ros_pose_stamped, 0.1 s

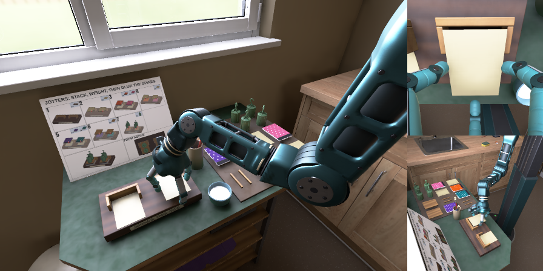R 303 305 71, 0 0 -100, -17 -98 0, 84, tips 0 -52 153, 46 26 152, -40 23 152. Base. Camera -103 266 551, 80 -10 -59, -14 -99 -2
pose: {position: {x: 0.3033, y: 0.3052, z: 0.0712}, orientation: {x: -0.996, y: 0.087, z: 0.001, w: 0.001}}
gripper: {position: 0.0844}
thumb: {thumb_x: 0.0000, thumb_y: -0.0525, thumb_z: 0.1526}
index: {index_x: 0.0457, index_y: 0.0264, index_z: 0.1525}
middle: {middle_x: -0.0400, middle_y: 0.0231, middle_z: 0.1523}
base: {forward: 0.0000, left: 0.0000, turn_left: 0.000}

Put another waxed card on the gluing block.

pose: {position: {x: 0.3040, y: 0.3055, z: 0.0539}, orientation: {x: -0.996, y: 0.087, z: 0.001, w: 0.002}}
gripper: {position: 0.0824}
thumb: {thumb_x: 0.0000, thumb_y: -0.0498, thumb_z: 0.1525}
index: {index_x: 0.0437, index_y: 0.0244, index_z: 0.1525}
middle: {middle_x: -0.0411, middle_y: 0.0232, middle_z: 0.1523}
